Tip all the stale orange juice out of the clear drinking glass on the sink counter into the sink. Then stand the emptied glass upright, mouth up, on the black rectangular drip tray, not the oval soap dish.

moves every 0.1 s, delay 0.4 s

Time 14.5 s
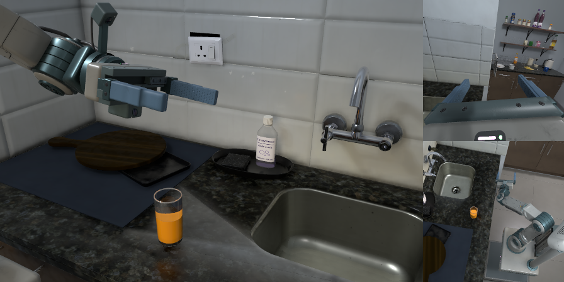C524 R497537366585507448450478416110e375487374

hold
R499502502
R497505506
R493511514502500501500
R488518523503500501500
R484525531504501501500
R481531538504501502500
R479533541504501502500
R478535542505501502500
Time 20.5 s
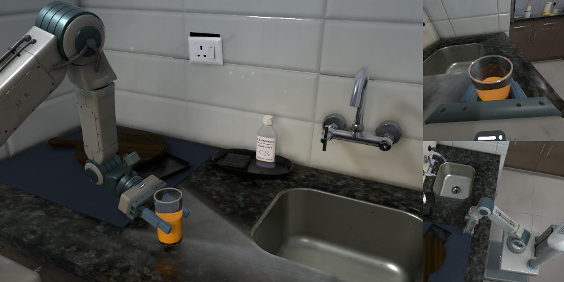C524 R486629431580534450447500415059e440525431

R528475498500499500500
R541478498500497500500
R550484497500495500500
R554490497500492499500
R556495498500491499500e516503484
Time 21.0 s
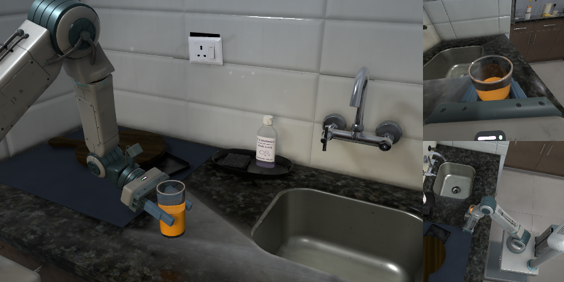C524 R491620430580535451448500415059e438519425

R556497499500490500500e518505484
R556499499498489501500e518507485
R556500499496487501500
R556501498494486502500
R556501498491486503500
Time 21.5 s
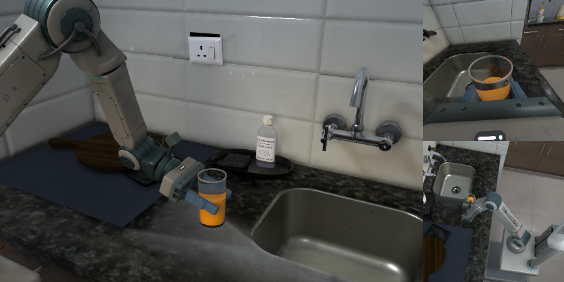C524 R516615429585534460457500410059e445518416

R555501499489486503500
R554502499487486503500
R552502499486487503500
R549502498486489502500e518521495
R541502499488491502500
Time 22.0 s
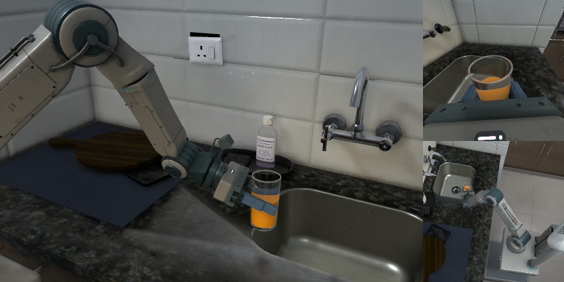C524 R545616428591534475478488403059e453524411

R532501498490494502500
R521500500493496501500
R512500501495498500500
R506500500
hold
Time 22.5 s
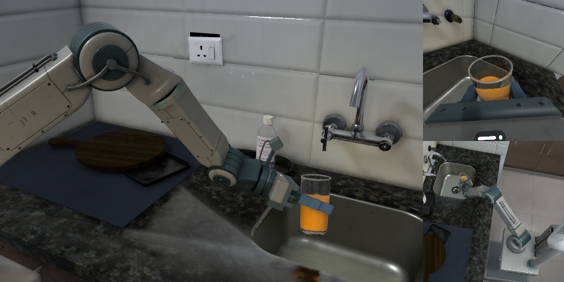C524 R571617426593535485498464407059e461533409

hold
hold
R499499500497498501500
R500500499494497502500
R500500497489495502500
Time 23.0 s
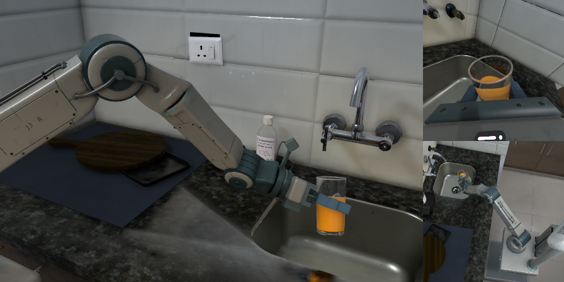C524 R575617426593534485500460408059e462535410

R501501496484494502500
R501501496482494502500
R501501496482494503500
R501502497482493503500
R501502497482493502500
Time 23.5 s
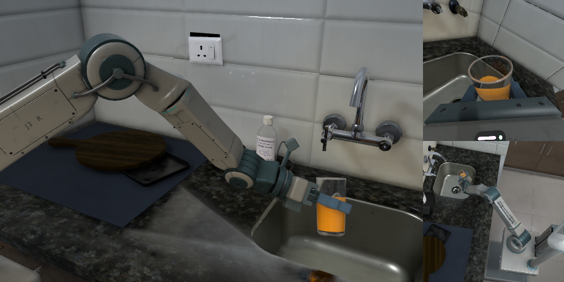C524 R575618426593535487506450414059e462535411

R501503499482494502500
R501503500483494502500
R501502499484494502500e500504504
R501502499485495502500
R501501500486495502500
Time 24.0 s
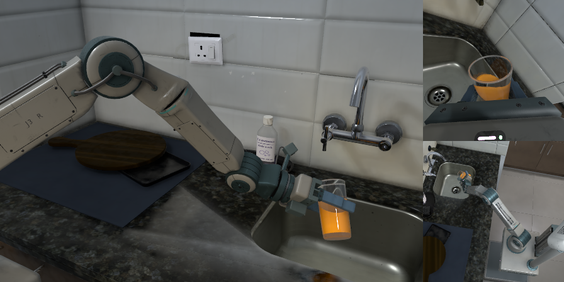C524 R576619424593535486518426435059e460537416

R501501502486495502500
R502500501486495502500
R502501501486495502500
R501501502486495502500
R501500502486495502500
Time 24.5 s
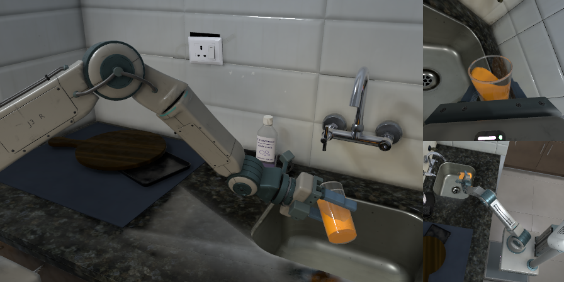C524 R576620424593534486527412460059e460539419

R501499503486495502500
R501499503487495502500
R501499503486495502500
R501499503485495502500
R501499505484494502500
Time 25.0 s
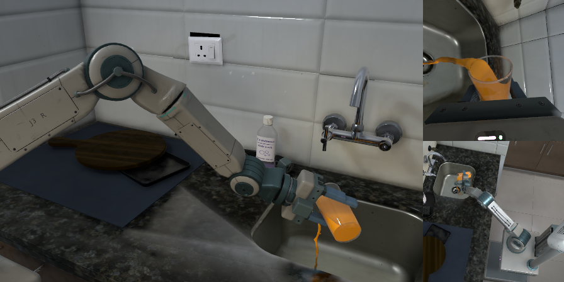C524 R578621425593535486533407486059e458541424

R501498505483494503500
R501497506482493503500
R501497506482493502500
R500498507481493502500
R500498507481494503500
